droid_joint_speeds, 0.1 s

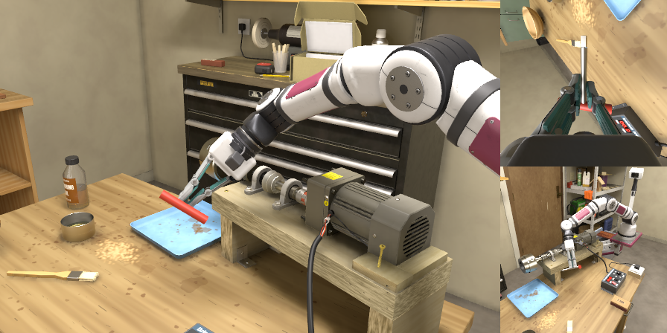R joints 101 58 -9 57 62 59 6, 249 -773 204, 56 -46 -69, -38 60 -71, 9. Torso joints 377. Camera 823 -145 599, -72 -59 -36, -64 77 0

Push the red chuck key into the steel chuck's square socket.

[0.15, 0.05, 0.05, -0.23, 0.29, -0.08, 0.48, 1.00, 0.000]
